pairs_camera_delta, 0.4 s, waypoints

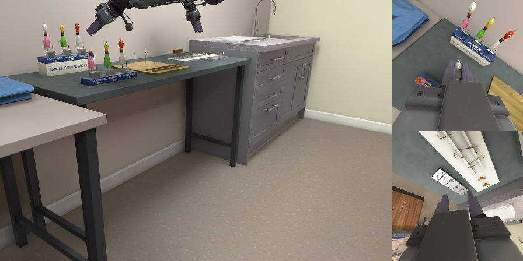R 15 -627 1956, 34 80 49, -44 -33 84, 45. L -427 -411 1284, -77 48 42, 18 -47 87, 18. Base. Camera 1099, 3 -94 -35

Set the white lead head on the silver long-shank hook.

R: position x=+0 y=+0 z=+0 rotation rx=+0.1 ry=-0.1 rz=-0.1 | L: position x=+13 y=+4 z=-65 rotation rx=+1.2 ry=-6.8 rz=+20.6 grip=-18 | base forward=+0 left=+0 turn_left=+0.0
